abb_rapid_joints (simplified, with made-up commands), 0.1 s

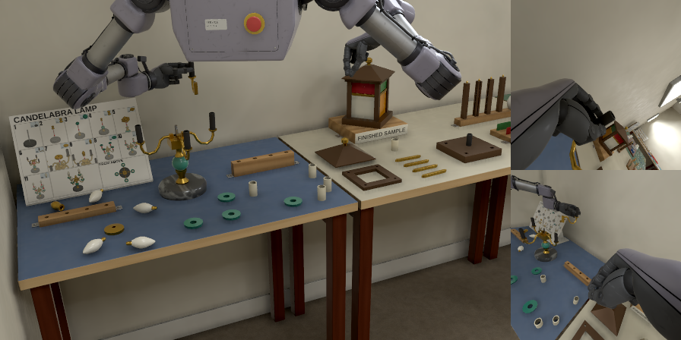R joints 4 47 129 83 -83 -6, 394 -255 376, -22 25 -94, 66 75 5, 0, tips 15 41 124, 21 51 125, 5 49 125, -12 41 60, -27 39 55. L joints -8 46 103 132 -27 3, 504 290 364, 29 -96 -1, -96 -29 0, 12, tips 15 -31 125, 21 -58 126, 5 -59 125, -12 -43 56, -28 -40 51. Torso joints 710. Base. Camera -1393 -288 831, 90 17 -40, 17 -98 -5
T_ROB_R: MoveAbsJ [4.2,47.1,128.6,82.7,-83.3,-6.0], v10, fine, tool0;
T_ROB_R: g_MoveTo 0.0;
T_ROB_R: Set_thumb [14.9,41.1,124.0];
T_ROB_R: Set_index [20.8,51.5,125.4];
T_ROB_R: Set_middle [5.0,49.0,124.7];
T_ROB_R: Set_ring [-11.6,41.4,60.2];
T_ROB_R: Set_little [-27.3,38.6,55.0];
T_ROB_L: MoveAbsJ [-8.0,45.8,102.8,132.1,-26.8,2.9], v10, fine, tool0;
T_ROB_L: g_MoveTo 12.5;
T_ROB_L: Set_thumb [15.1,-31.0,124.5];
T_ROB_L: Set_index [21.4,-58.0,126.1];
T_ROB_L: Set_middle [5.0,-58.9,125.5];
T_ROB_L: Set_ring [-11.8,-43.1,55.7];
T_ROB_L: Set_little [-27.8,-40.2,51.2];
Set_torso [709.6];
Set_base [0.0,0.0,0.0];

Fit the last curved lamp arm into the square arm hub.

T_ROB_R: MoveAbsJ [4.0,47.3,128.7,82.8,-83.0,-6.0], v200, fine, tool0;
T_ROB_R: Set_thumb [15.0,44.2,122.9];
T_ROB_R: Set_index [20.8,49.3,124.5];
T_ROB_R: Set_middle [5.0,48.7,123.9];
T_ROB_R: Set_ring [-11.5,41.4,60.3];
T_ROB_R: Set_little [-27.3,38.6,55.1];
T_ROB_L: MoveAbsJ [-7.9,45.6,102.8,132.0,-26.9,3.0], v400, fine, tool0;
T_ROB_L: g_MoveTo 0.0;
T_ROB_L: Set_thumb [20.5,-65.5,109.0];
T_ROB_L: Set_index [19.4,-36.2,116.2];
T_ROB_L: Set_middle [5.0,-44.9,119.0];
T_ROB_L: Set_ring [-11.7,-43.2,55.7];
T_ROB_L: Set_little [-27.6,-40.3,51.2];
Set_base [-21.2,-5.8,5.3];
